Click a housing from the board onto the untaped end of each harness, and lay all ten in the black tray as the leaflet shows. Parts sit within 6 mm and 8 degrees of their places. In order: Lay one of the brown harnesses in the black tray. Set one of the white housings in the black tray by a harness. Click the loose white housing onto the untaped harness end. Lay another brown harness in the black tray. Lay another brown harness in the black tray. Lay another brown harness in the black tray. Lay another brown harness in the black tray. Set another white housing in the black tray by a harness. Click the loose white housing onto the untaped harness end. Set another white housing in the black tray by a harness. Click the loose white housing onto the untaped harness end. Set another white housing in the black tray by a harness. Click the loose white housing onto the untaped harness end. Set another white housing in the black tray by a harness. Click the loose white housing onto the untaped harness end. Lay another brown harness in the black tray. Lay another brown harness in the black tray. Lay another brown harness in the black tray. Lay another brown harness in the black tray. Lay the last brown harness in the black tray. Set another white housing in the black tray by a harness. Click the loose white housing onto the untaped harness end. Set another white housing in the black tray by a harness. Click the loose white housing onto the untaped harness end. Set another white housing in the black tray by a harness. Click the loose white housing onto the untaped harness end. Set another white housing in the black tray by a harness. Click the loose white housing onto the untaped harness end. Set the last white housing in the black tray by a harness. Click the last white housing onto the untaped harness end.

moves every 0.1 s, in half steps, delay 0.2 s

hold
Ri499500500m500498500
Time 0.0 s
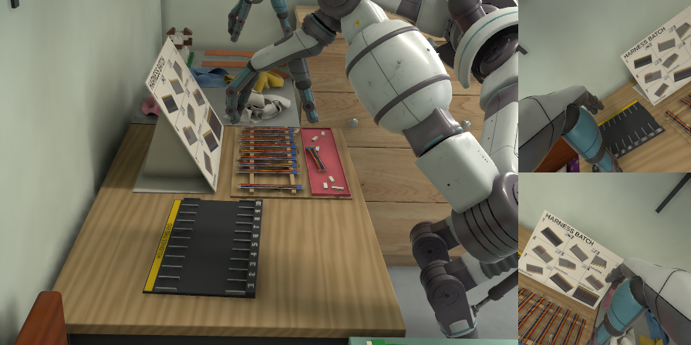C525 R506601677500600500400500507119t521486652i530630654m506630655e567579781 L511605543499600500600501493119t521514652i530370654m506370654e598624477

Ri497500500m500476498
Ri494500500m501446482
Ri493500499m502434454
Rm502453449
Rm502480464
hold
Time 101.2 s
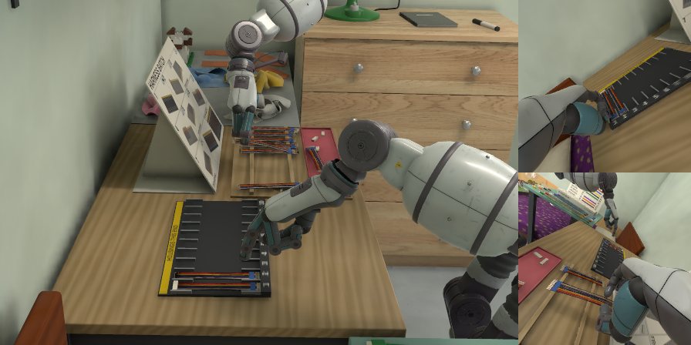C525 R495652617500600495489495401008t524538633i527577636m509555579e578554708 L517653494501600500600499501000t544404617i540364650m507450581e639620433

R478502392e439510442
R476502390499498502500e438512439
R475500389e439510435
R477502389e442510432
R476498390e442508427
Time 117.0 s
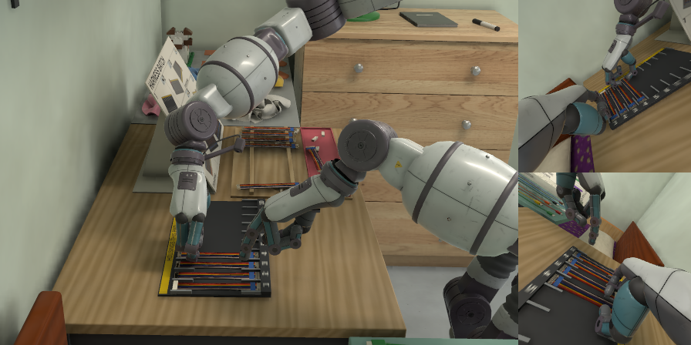C525 R473670522500600495493495400011t524536633i526580636m509555586e536575633 L517653494501600500600499501000t544404617i540364650m507450581e639620433

hold
hold
R500488500
R499472502
R501454508
R506450522
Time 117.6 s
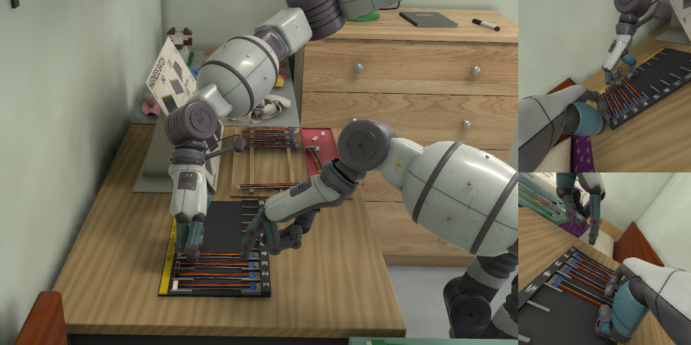C525 R473670522500600495493495400011t524536633i526580636m509554593e536574633 L517653494501600500600499501000t544404617i540364650m507450581e639620433

R513466558e505472565
R517486592e518480588
R521500613e530490599
R523500617e537494599
R523498614500502497500e540492595
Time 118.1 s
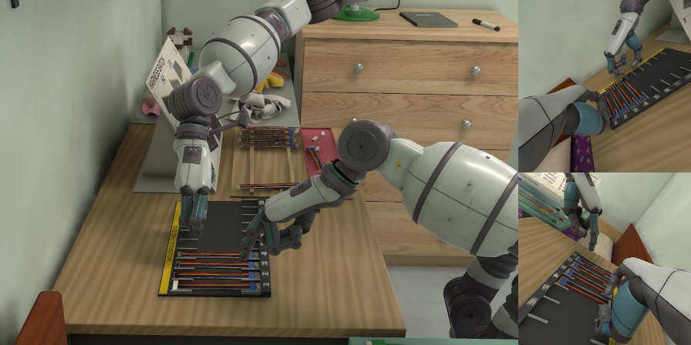C525 R475660536499600495493495400011t524536633i526580636m509554593e538567652 L517653494501600500600499501000t544404617i540364650m507450581e639620433

R523500614e544492590
R524502612e547494587
R523502614501500498500e549494584
R523502614e553492579
R522500616e554490575
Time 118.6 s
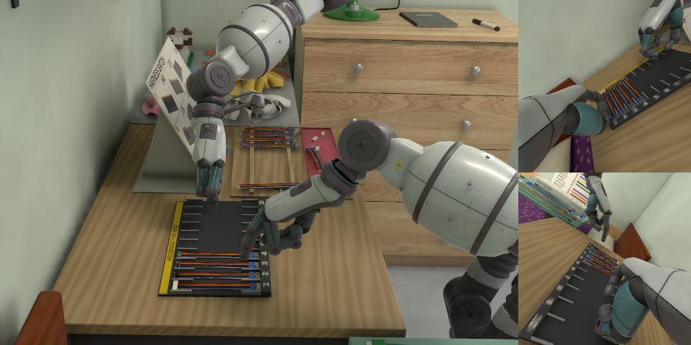C525 R481660566500600494492494400011t524536633i526580636m509554593e550565676 L517653494501600500600499501000t544404617i540364650m507450581e639620433

R521500613500502500500e556488571
R524504612e557490567
R524500612e558490563
R523500614e557490557
R521500613e557488554
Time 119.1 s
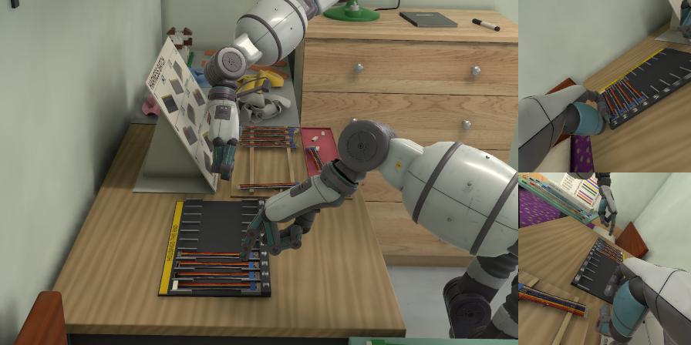C525 R486660592499600495491495401011t524536633i526580636m509554593e561563691 L517653494501600500600499501000t544404617i540364650m507450581e639620433

R523500611e556488549
R521500613501502498500e556486546
R523500614e554486542
R523502614e553486539
R523500611e549486535
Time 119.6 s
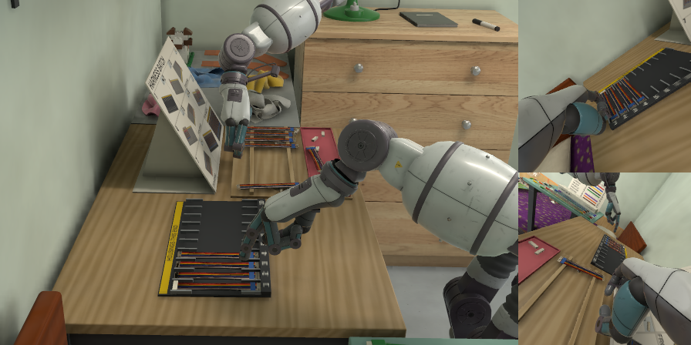C525 R492660622499600495490495401011t524536633i526580636m509554593e577560705 L517653494500600500600500501000t544404617i540364650m507450581e639620433

R521500610e547486531
R521504600501502498500e540490526
R513512568e525496514
R507522536e508504503
R502520514
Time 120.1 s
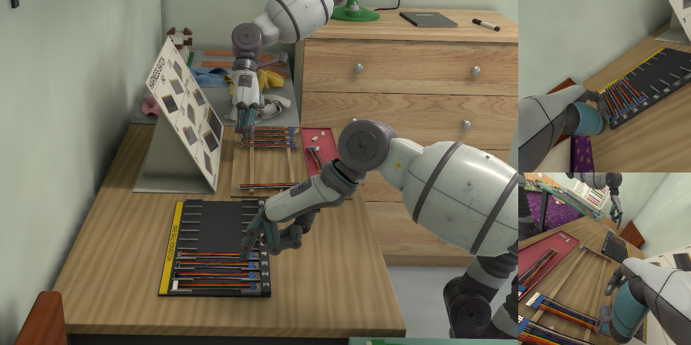C525 R498660650499600495489495401011t524536633i526580636m509554593e590556715 L517653494500600500600500501000t544404617i540364650m507450581e639620433

R499512507
R500506503500500500500
hold
hold
hold
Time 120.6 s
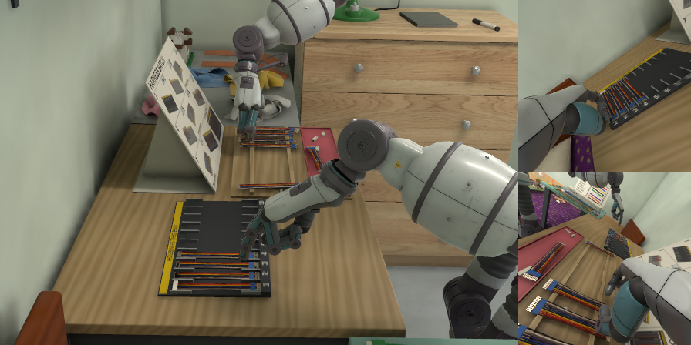C525 R499664656500600495489495401011t524536633i526580636m509554593e591557715 L517653494501600500600499501000t544404617i540364650m507450581e639620433

hold
hold
hold
R503512500
R507526498
R507532498500502500500
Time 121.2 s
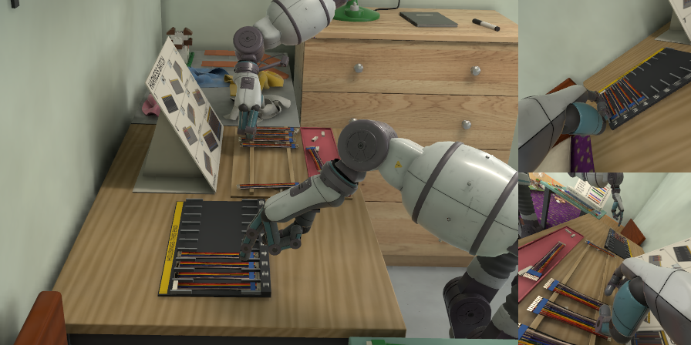C525 R499664656500600495489495401011t524536633i526580636m509554593e591557715 L517653494501600500600499501000t544404617i540364650m507450581e639620433

R503526500
R500516500
R500508500
hold
hold
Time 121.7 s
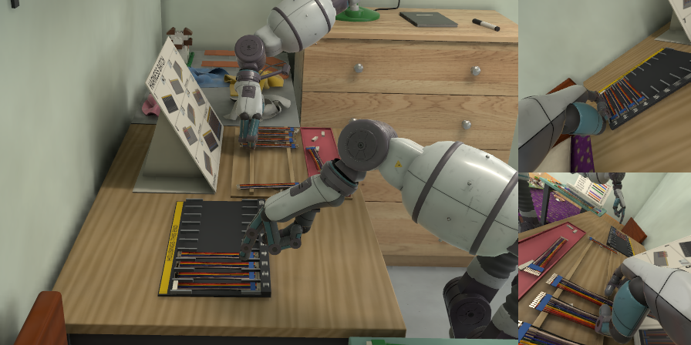C525 R500670656500600495488495401010t524537632i526580636m509554593e590560714 L517653494500600500600500501000t544404617i540364650m507450581e639620433

Rt500502501i500496500
Rt500503501i500495500
Rt500503501i500495500
Rt500499500i500498499
Rt500504498i501494497m500500497
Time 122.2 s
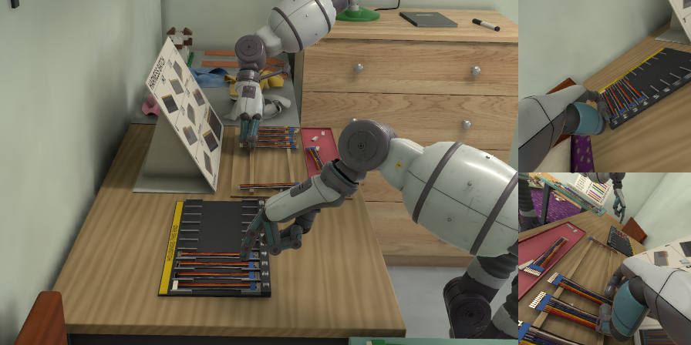C525 R500670656500600495488495401007t524538633i526578636m509554593e590560714 L517653494501600500600499501000t544404617i540364650m507450581e639620433

Rt501509496i502490495m500499496
Rt501511496i502488495
Rt501512495i502487494m500500496
Rm500500496
Rm500500496
Rm500500496
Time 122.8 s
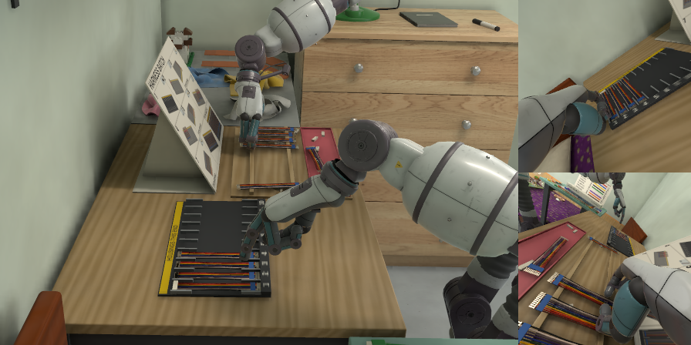C525 R500670655500600495488495401007t524538632i526577635m509554587e590560714 L517653494501600500600499501000t544404617i540364650m507450581e639620433

R499494502
R499472502m500500496
R499446502e510470513
R500426500t501513495m500501497e512460517
R497428485e506466512
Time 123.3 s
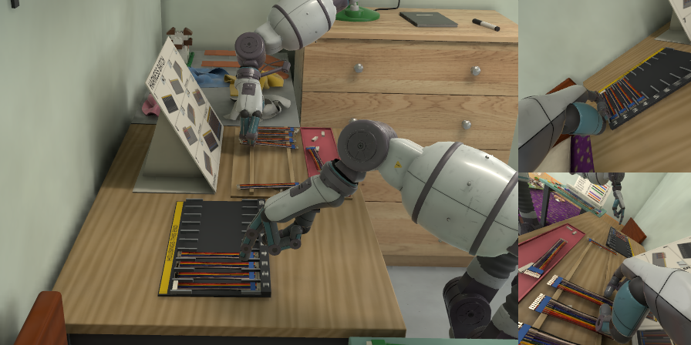C525 R500667656500600495488495401007t524538633i526577635m509554581e591559714 L517653494501600500600499501000t544404617i540364650m507450581e639620433

R492446458e492482501
R484466427498498499500e473496489
R478484404e457506477
R476500390e447516467
R471498387e445514463
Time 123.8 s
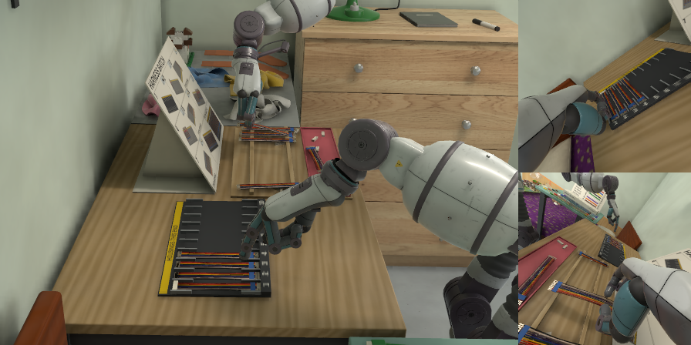C525 R498652645500600495489495401008t524538633i526577635m509555579e591552716 L517653494500600500600500501000t544404617i540364650m507450581e639620433

R476500388500498500500e442516460
R476500388e442516457
R476500388e442514455
R473498388e441512449
R476502388e440512446
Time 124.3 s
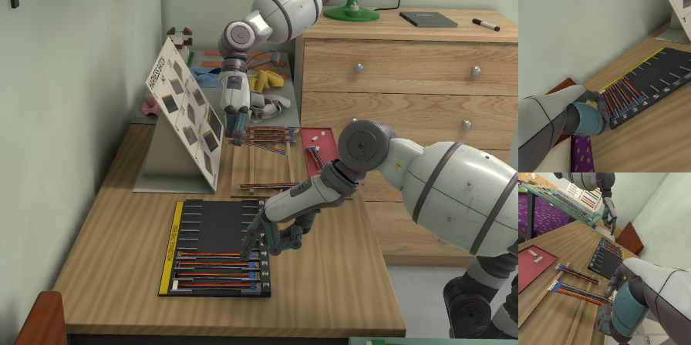C525 R491652616500600495490495401008t524538633i526577635m509555579e576557706 L517653494501600500600499501000t544404617i540364650m507450581e639620433

R476500388499498502500e440512441
R477500389e439512438
R475498389e442510435
R475502389e443512430
R476500388e444510426
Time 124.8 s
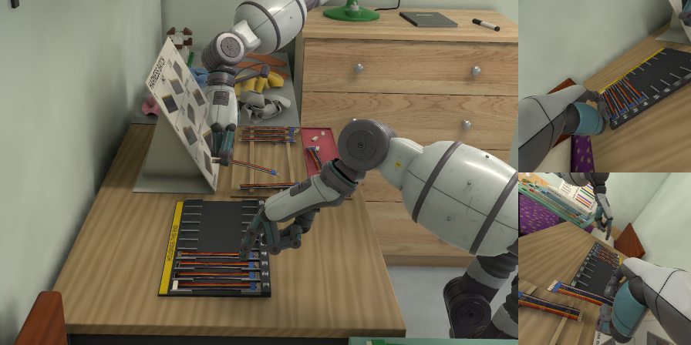C525 R485652587500600495491495401008t524538633i526577635m509555579e560559691 L517653494501600500600499501000t544404617i540364650m507450581e639620433

R476500388500498500500e446510423
R476498388e448508417
R475500389e452508415
R475500389e456508413
R478506392e462510409
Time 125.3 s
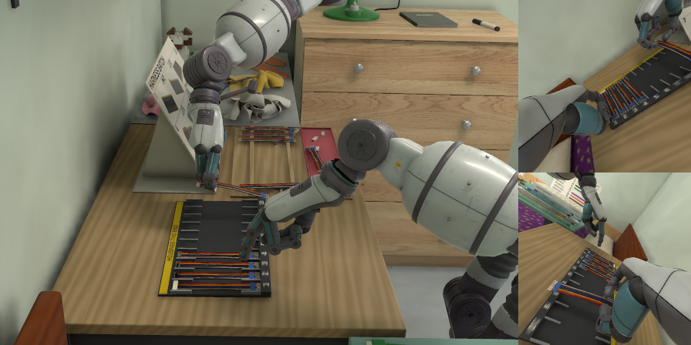C525 R478652558501600495492495400008t524538633i526577635m509555579e545562671 L517653494501600500600499501000t544404617i540364650m507450581e639620433

R477508396e467512409
R481514417500498503500e478514424
R491528453e488520453
R497528485499500502500t501513494i502488495m500501499e499518479
R498518499
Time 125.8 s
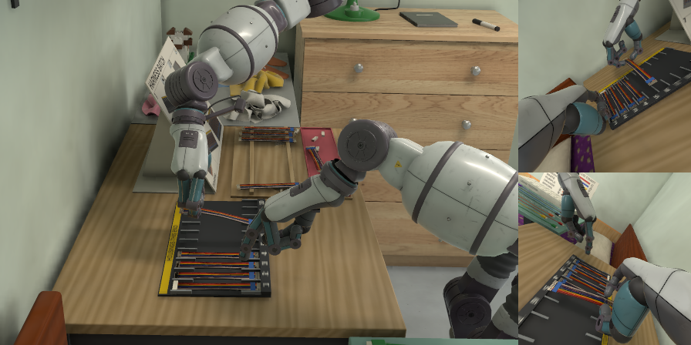C525 R473655532501600495493495400008t524538633i526577635m509555579e536565647 L517653494501600500600499501000t544404617i540364650m507450581e639620433

R498506499
R502508497
hold
hold
R499502502
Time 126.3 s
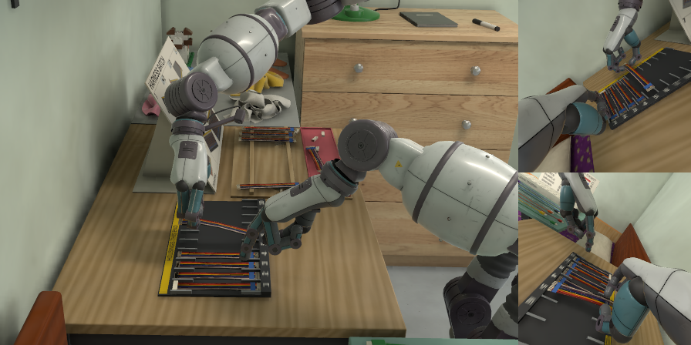C525 R473658531500600495492495400008t524538633i526577636m509556578e536568644 L517653494501600500600499501000t544404617i540364650m507450581e639620433

hold
hold
hold
R500514500
R500530500
R503542500
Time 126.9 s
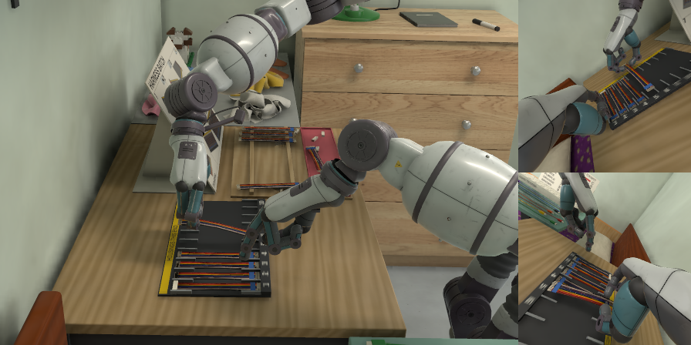C525 R472658531500600495492495400008t524538633i526577636m509556578e536568644 L517653494501600500600499501000t544404617i540364650m507450581e639620433

R500542500
R499538502
R502530501
R500518500
R500510500t501510496i501491496
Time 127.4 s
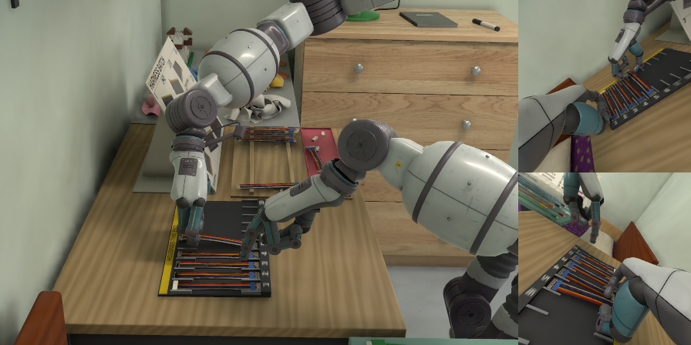C525 R472668531501600495492495400008t524538633i526577636m509556578e538575641 L517653494501600500600499501000t544404617i540364650m507450581e639620433

Rt500503499i500497499
R500500500t500499500i500501500
hold
Rt500498500i500501500
Rt500498500i500502500
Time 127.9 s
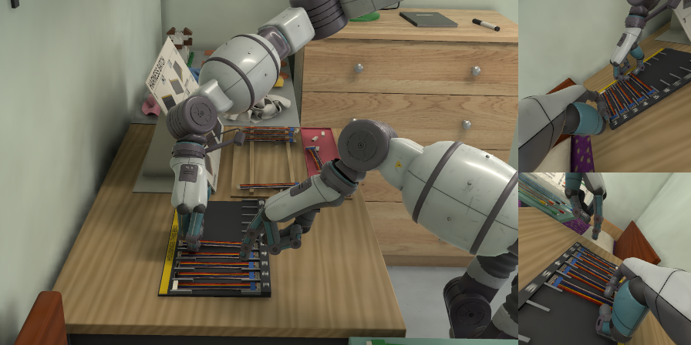C525 R472670531500600495492495400008t524538633i526577636m509556578e538576640 L517653494501600500600499501000t544404617i540364650m507450581e639620433

Rt500497500i499503500
hold
hold
Rt500501500i500501500
Rt500501500
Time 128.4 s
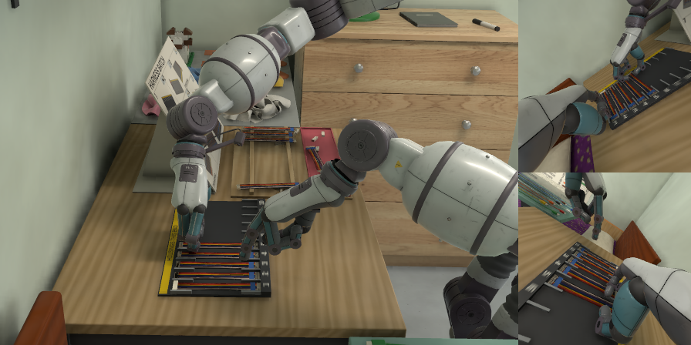C525 R472670531500600495492495400013t524535633i526580636m509556578e538576640 L517653494501600500600499501000t544404617i540364650m507450581e639620433

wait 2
R500488500e492484504 L519500508
R500474500t501498500i500502500 L543500516
R503454502500496500500t500497500i499504499m500499506 L566500526500498500500
R514448511500486500500m500498509 L576500529
R531460529500462500500t500499500i500501499m500498509 L564500525
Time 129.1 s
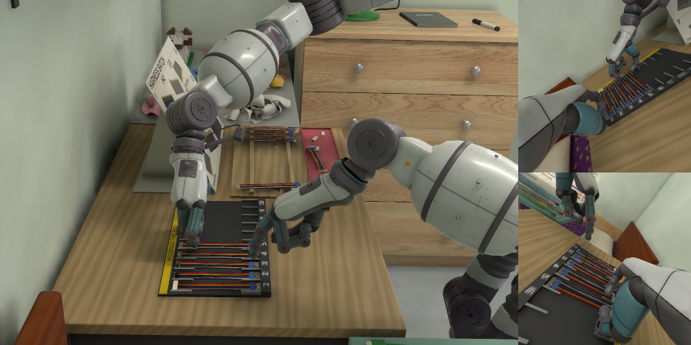C525 R472667531500600495493495400014t524534633i526582636m509556579e537574641 L523653496500600500600500501000t544404617i540364650m507450581e642620433

R550484546501440498500m500500507e506504515 L543502516
R560500554501426498500m500500505e505506506 L523502510
R560502557501422498500m500501504 L511502506
R561502558501422498500 L506500502
R564502557501422498500e493492492
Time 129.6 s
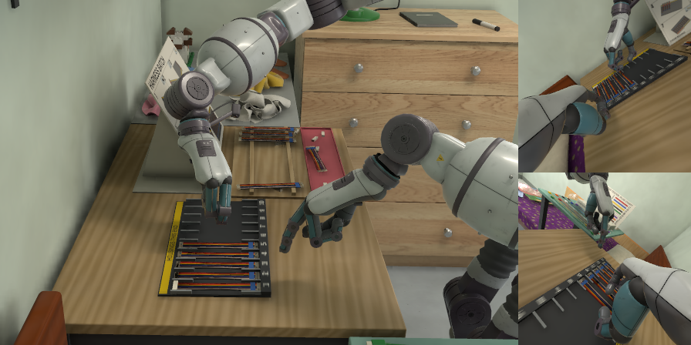C525 R483660541501600495537495407015t524533633i526584635m509554591e538572646 L535653501500600500600500502000t544404617i540364650m507450581e653620433

R564498555503422500500e489484491
R561498555504422498500e489482491
R564504555504422498500e492486494
R563502556504422498500e492484497
R563498556503422500500e493480502
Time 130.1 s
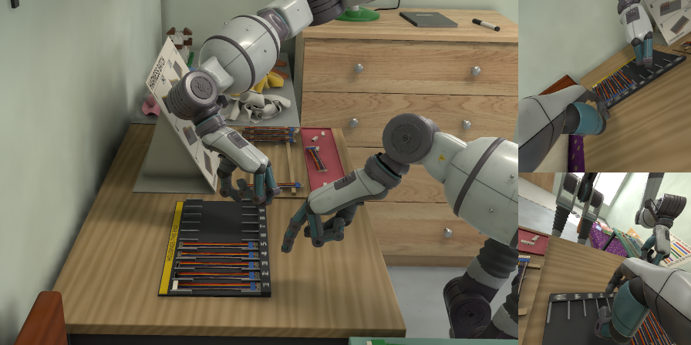C525 R499660556502600497588497452016t524533633i526584635m509555593e537570647 L536653501501600500600499502000t544404617i540364650m507450581e653620433

R565502556501422498500e495480506 L502500501
R565500556503422500500e495478509
R564498557503422500500e497476513
R564502557503422500500e498478516
R564502557503422500500e498476519
